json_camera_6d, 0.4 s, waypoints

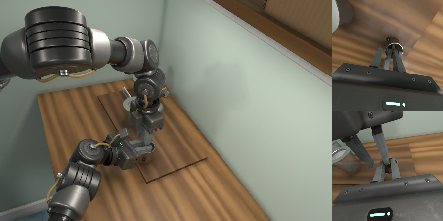R -65 113 826, 67 -4 74, 62 57 -54, 18. L -71 85 829, -14 76 64, 61 57 -54, 29. Camera 710, 13 -75 -65
{"right": {"position": [-0.065, 0.113, 0.826], "rotation": [0.398, -0.822, -0.407, 0.624, 0.567, -0.538], "gripper": 0.018}, "left": {"position": [-0.071, 0.085, 0.829], "rotation": [0.777, -0.319, 0.543, 0.615, 0.570, -0.545], "gripper": 0.029}}

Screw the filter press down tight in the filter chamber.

{"right": {"position": [-0.063, 0.104, 0.823], "rotation": [0.396, -0.821, -0.412, 0.622, 0.570, -0.537], "gripper": 0.033}, "left": {"position": [-0.071, 0.091, 0.835], "rotation": [0.774, -0.318, 0.547, 0.615, 0.580, -0.533], "gripper": 0.030}}
